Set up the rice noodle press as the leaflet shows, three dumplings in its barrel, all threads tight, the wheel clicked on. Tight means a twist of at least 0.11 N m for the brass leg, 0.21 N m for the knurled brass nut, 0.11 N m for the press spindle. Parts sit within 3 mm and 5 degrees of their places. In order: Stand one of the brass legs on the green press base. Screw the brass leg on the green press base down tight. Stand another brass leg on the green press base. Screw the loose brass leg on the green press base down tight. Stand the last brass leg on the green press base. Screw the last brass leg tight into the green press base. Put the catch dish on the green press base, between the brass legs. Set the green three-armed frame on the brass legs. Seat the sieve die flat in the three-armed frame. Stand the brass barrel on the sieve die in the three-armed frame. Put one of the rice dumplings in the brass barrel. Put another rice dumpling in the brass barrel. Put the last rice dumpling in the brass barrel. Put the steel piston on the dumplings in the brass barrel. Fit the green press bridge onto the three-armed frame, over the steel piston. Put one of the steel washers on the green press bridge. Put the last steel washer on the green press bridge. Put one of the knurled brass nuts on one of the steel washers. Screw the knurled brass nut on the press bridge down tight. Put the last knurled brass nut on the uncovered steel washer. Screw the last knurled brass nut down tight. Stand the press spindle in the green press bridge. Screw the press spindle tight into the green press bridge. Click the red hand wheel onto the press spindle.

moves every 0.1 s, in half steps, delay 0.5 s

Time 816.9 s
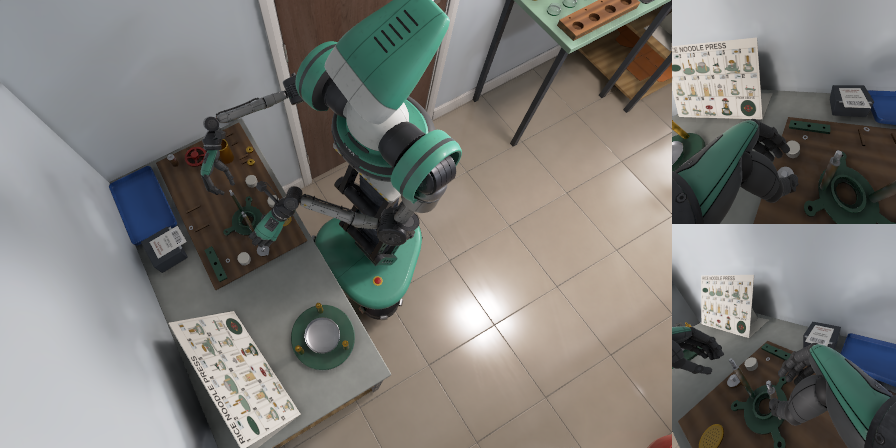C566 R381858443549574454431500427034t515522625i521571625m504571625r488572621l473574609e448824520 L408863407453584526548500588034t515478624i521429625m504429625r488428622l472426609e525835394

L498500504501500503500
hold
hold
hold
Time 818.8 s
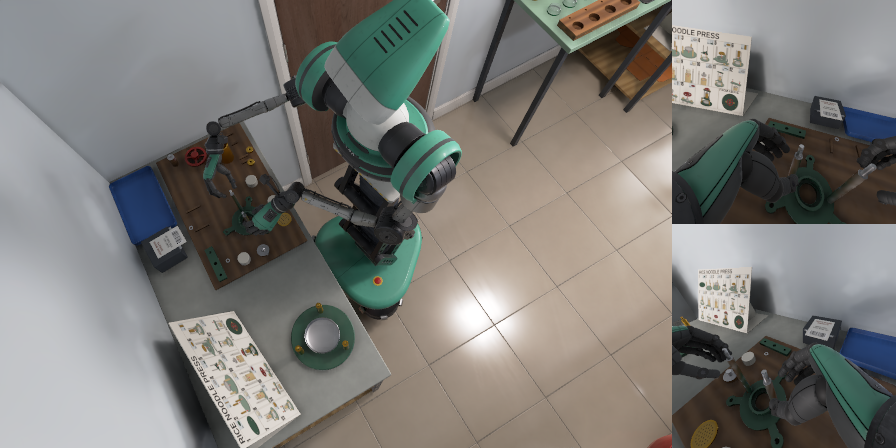C566 R381862443549574454431500427034t515522625i521571625m504571625r488572621l473574609e448825520 L403863416441574532548500588034t515478624i521429625m504429625r488428622l472426609e523835393

R517526485 L481526509e470486488
R514520488 L484518508e475488492
R510514491 L489512506e481490494
L496508505e491494496
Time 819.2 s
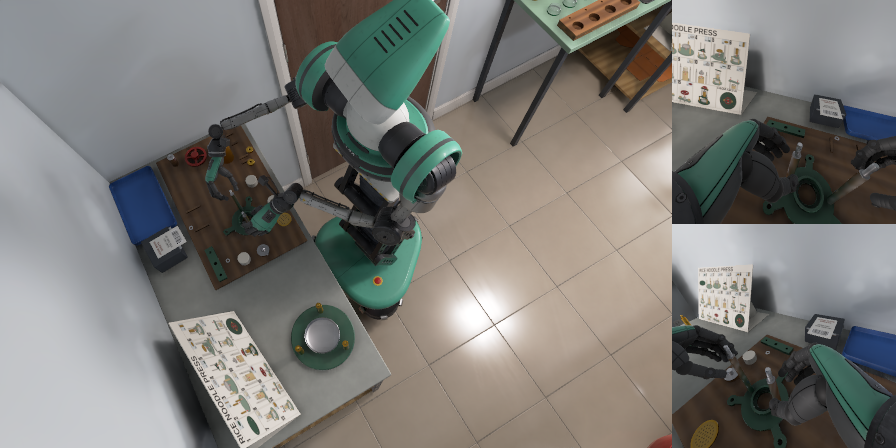C566 R383866441548574454431500428034t515522625i521571625m504571625r488572621l473574609e450826518 L400867416441574532548500588034t515478624i521429625m504429625r488428622l472426609e520833391

hold
R500500500
Rt500504500i500497500m500497500r500498500l500497500 Lt500497500i500502500m500503500r500503500l500503500
Rt500507500i500495500m500495500r500495500l500495500 Lt500495500i500504500m500505500r500505500l500505500
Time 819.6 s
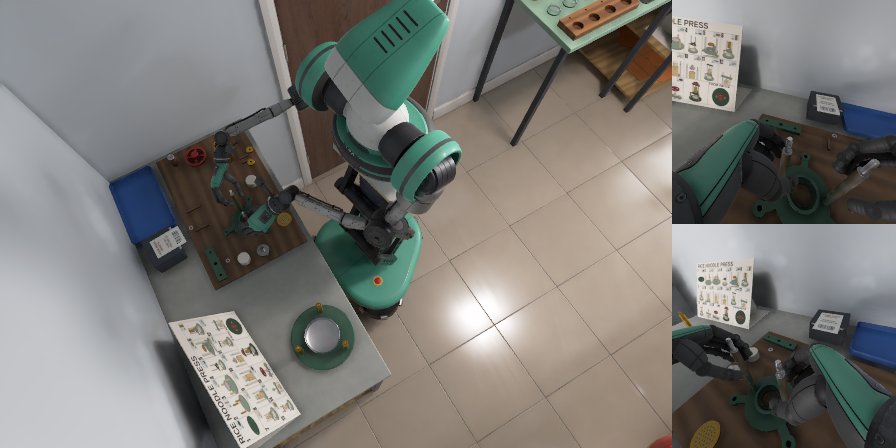C566 R386871438548574453431500428034t515522625i521571625m504571625r488572621l473574609e452828517 L397871418442574532548500587034t515478624i521429625m504429625r488428622l472426609e515831389

Rm500495500l500495500 Lt500495500i500504500m500505500r500505500
Rt500506500i500495500m500495500r500495500l500495500 Lt500495500i500504500m500505500r500505500l500505500
Rt500505500i500495500m500495500r500495500l500495500 Lt500496500i500504500m500505500r500505500l500505500
Rt499505500i500495500m500495500l500495500 Lt500496500i500505500m500505500r500505500l500505500
Rt499506500i500495500m500494500r500495500l500495500 Lt500496500i500505500m500505500r500505500l500506500
